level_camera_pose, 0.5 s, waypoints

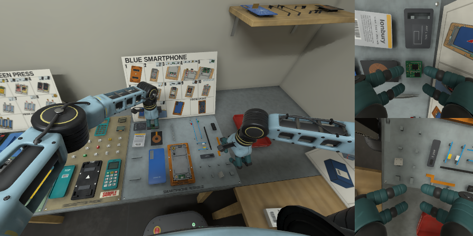R 224 525 233, 0 100 0, -30 0 95, 22, tips 19 -19 109, 19 19 109, -19 18 109, -19 -18 109. L -125 570 435, 0 100 0, -12 0 99, 31, tips 19 23 109, 19 -24 109, -19 -24 109, -19 24 109. Base. Head -8 50. Camera 601, 0 77 64, 100 0 0
R556631308500600500470500595022t500500500i500500500m500500500r500500500 L469643359500600500488500599031t500500500i500500500m500500500r500500500 B500500500 E500500

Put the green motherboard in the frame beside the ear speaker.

L469651359500600500488500599031
